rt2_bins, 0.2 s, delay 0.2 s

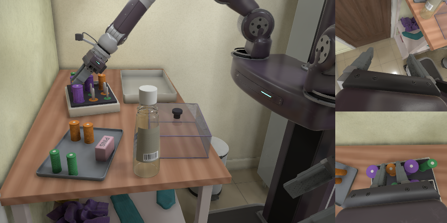R 656 -315 99, 67 10 -74, 15 -99 0, 27. L 293 402 131, 63 -27 -73, -50 -86 -11, 94. Camera 591 657 440, -25 -87 -43, -97 25 5

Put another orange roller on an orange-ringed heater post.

0 128 128 138 128 128 128 140 128 128 128 128 128 128 0
